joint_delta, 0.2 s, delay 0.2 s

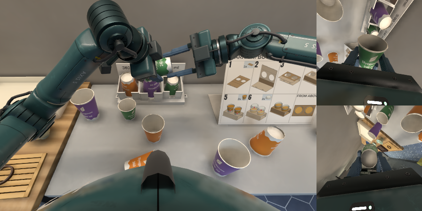R joints 93 51 -96 106 -40 31 73, 480 -34 308, 15 90 -40, -66 -21 -72, 48. L joints 60 17 -47 116 -135 98 161, 482 3 295, 54 -37 -76, 84 14 53, 57. Torso joints 388. Base. Head 0 49. Camera 108 0 553, 66 0 -75, 0 -100 0

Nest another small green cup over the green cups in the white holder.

R500500500500500500500499 L500500500500500500500512 B500500500 E500500
